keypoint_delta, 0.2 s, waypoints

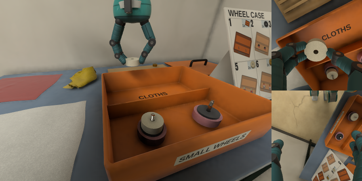R 189 -143 -18, 0 100 0, -71 0 71, 126, tips 0 -75 146, 12 74 147, -12 74 147. L -8 64 301, 1 100 1, 98 -1 -19, 35, tips 0 26 145, 12 -27 147, -12 -25 146. Base. Head 45 30. Camera 200, 0 50 87, 100 0 0

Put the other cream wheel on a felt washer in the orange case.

R504501501499500501499500501 L503501502485499503515499497t500489497i500511498m500509498 B573468500 E500498
